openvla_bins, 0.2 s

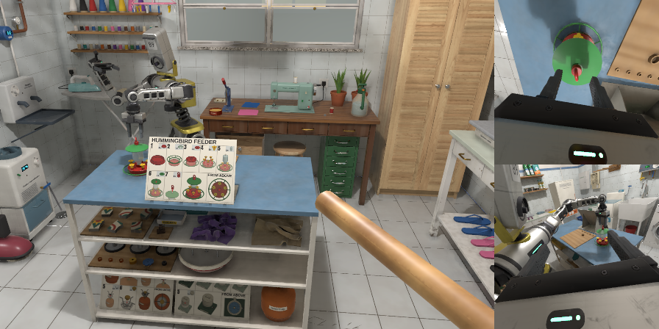R -883 -610 2376, 72 35 -60, -69 24 -68, 110. L -586 -154 1948, -3 92 38, 99 9 -14, 53. Base. Camera 880, 0 -91 -42

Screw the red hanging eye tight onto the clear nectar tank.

128 128 128 128 128 128 255 133 108 127 110 113 133 135 128 128 128
